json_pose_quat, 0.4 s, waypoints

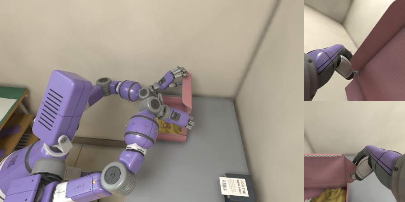R 663 123 236, 34 40 -85, 87 -49 11, 32, tips 15 23 125, 21 70 126, 4 70 125, -13 71 122. L 697 359 280, 96 27 -11, -12 1 -99, 31, tips 15 -25 124, 21 -69 125, 4 -73 124, -12 -76 121. Base. Camera 480 -444 1002, 4 67 -74, 100 -5 1
{"right": {"position": [0.663, 0.123, 0.236], "rotation": [0.087, -0.823, -0.499, -0.256], "gripper": 0.032, "thumb": [0.015, 0.023, 0.125], "index": [0.021, 0.070, 0.126], "middle": [0.004, 0.070, 0.125], "ring": [-0.013, 0.071, 0.122]}, "left": {"position": [0.697, 0.359, 0.280], "rotation": [0.541, -0.585, 0.464, -0.388], "gripper": 0.031, "thumb": [0.015, -0.025, 0.124], "index": [0.021, -0.069, 0.125], "middle": [0.004, -0.073, 0.124], "ring": [-0.012, -0.076, 0.121]}, "base": [0.000, 0.000, 0.000]}

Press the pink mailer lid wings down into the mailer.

{"right": {"position": [0.663, 0.123, 0.235], "middle": [0.004, 0.069, 0.125]}, "left": {"position": [0.684, 0.365, 0.288], "rotation": [0.513, -0.603, 0.498, -0.354], "gripper": 0.042, "thumb": [0.015, -0.018, 0.124], "index": [0.021, -0.075, 0.125], "middle": [0.004, -0.075, 0.125], "ring": [-0.013, -0.076, 0.121]}}
